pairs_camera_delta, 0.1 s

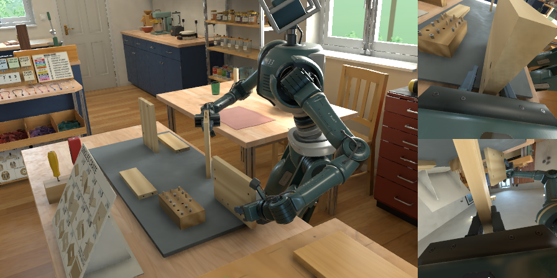R -7 -46 1606, -1 38 -92, 100 -4 -3, 18. L 116 220 1242, -41 12 90, 87 -22 43, 42. Base. Camera 737, -5 -93 -37

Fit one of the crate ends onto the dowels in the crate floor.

R: position x=+0 y=+1 z=+0 rotation rx=+0.3 ry=+0.0 rz=+0.0 grip=-17 | L: position x=-1 y=+0 z=+2 rotation rx=-0.1 ry=+0.0 rz=+0.0
